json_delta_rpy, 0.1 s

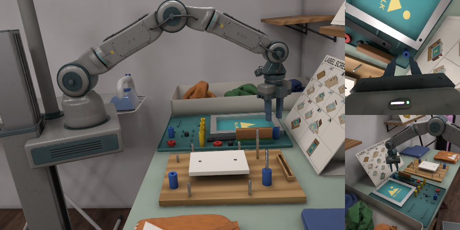R 696 -187 893, -1 0 -100, 98 18 -1, 36. Base. Camera 148 -1045 1256, 20 93 -32, 96 -25 -10

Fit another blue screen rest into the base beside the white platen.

{"arm": {"position": {"x": 2.5, "y": 1.5, "z": -3.7}}}
